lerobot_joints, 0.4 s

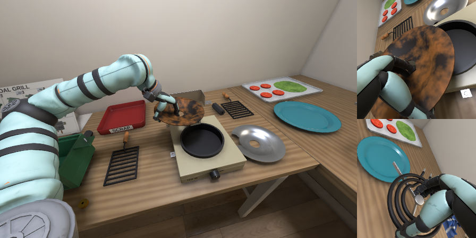R joints 132 78 -115 83 -105 74 -153, 626 -355 206, -7 2 -100, 95 -30 -7, 59, tips 11 -3 104, 19 69 105, 5 69 105. L joints 82 88 -48 116 125 -92 53, 479 252 156, -21 5 -98, -87 44 21, 58, tips 15 -1 92, 19 -75 106, 3 -67 105. Torso joints 173. Base. Head 26 28. Camera 191 40 439, 67 39 -63, 43 -90 -10
{"right_j1.pos": 132.4, "right_j2.pos": 77.6, "right_j3.pos": -114.6, "right_j4.pos": 83.3, "right_j5.pos": -104.9, "right_j6.pos": 74.3, "right_j7.pos": -153.1, "right_grip.pos": 73, "right_thumb_x.pos": 10.5, "right_thumb_y.pos": -2.7, "right_thumb_z.pos": 104.5, "right_index_x.pos": 18.6, "right_index_y.pos": 69.0, "right_index_z.pos": 105.4, "right_middle_x.pos": 4.6, "right_middle_y.pos": 68.5, "right_middle_z.pos": 105.5, "left_j1.pos": 82.5, "left_j2.pos": 87.6, "left_j3.pos": -48.3, "left_j4.pos": 116.1, "left_j5.pos": 124.9, "left_j6.pos": -91.9, "left_j7.pos": 53.0, "left_grip.pos": 72, "left_thumb_x.pos": 15.3, "left_thumb_y.pos": -0.8, "left_thumb_z.pos": 92.2, "left_index_x.pos": 18.8, "left_index_y.pos": -75.4, "left_index_z.pos": 106.4, "left_middle_x.pos": 2.9, "left_middle_y.pos": -66.7, "left_middle_z.pos": 104.8, "t1.pos": 173.3, "forward.pos": 0.0, "left.pos": 0.0, "turn_left.pos": 0.0, "pan.pos": 26.2, "tilt.pos": 28.2}

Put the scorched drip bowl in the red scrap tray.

{"right_j1.pos": 132.5, "right_j2.pos": 77.6, "right_j3.pos": -114.6, "right_j4.pos": 83.3, "right_j5.pos": -105.0, "right_j6.pos": 74.3, "right_j7.pos": -153.1, "right_grip.pos": 55, "right_thumb_x.pos": 10.5, "right_thumb_y.pos": 9.1, "right_thumb_z.pos": 105.6, "right_index_x.pos": 19.0, "right_index_y.pos": 64.9, "right_index_z.pos": 105.1, "right_middle_x.pos": 5.0, "right_middle_y.pos": 61.8, "right_middle_z.pos": 103.7, "left_j1.pos": 81.7, "left_j2.pos": 92.6, "left_j3.pos": -50.3, "left_j4.pos": 113.1, "left_j5.pos": 123.1, "left_j6.pos": -92.3, "left_j7.pos": 62.8, "left_grip.pos": 54, "left_thumb_x.pos": 12.5, "left_thumb_y.pos": -9.0, "left_thumb_z.pos": 91.3, "left_index_x.pos": 19.9, "left_index_y.pos": -49.9, "left_index_z.pos": 104.8, "left_middle_x.pos": 2.7, "left_middle_y.pos": -45.1, "left_middle_z.pos": 98.1, "t1.pos": 173.4, "forward.pos": -0.1, "left.pos": 0.0, "turn_left.pos": 0.0, "pan.pos": 26.2, "tilt.pos": 28.1}
